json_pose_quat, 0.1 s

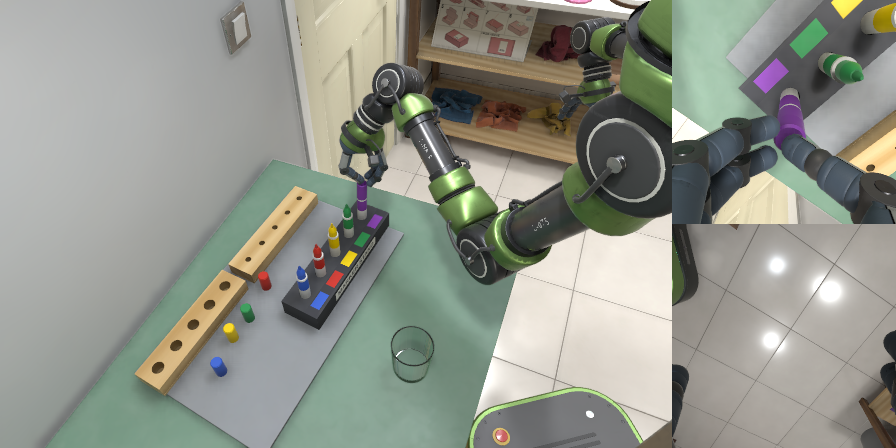R 659 -187 82, 0 0 -100, 100 0 0, 126, tips 0 -75 146, 12 74 147, -12 74 147. L 549 411 180, 1 1 -100, 3 100 1, 1, tips 0 7 143, 12 -11 147, -12 -11 147. Base. Camera -204 572 935, 64 -8 -76, -20 -98 -8
{"right": {"position": [0.659, -0.187, 0.082], "rotation": [0.001, -0.707, -0.707, 0.001], "gripper": 0.126, "thumb": [0.000, -0.075, 0.146], "index": [0.012, 0.074, 0.147], "middle": [-0.012, 0.074, 0.147]}, "left": {"position": [0.549, 0.411, 0.180], "rotation": [0.003, 0.017, 1.000, 0.003], "gripper": 0.001, "thumb": [0.000, 0.007, 0.143], "index": [0.012, -0.011, 0.147], "middle": [-0.012, -0.011, 0.147]}, "base": [0.000, 0.000, 0.000]}

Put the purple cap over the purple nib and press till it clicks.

{"right": {"rotation": [0.001, -0.707, -0.707, 0.002]}, "left": {"position": [0.546, 0.418, 0.159], "rotation": [0.001, 0.017, 1.000, 0.001], "gripper": 0.000, "thumb": [0.000, 0.008, 0.146], "index": [0.012, -0.006, 0.147], "middle": [-0.012, -0.006, 0.147]}}
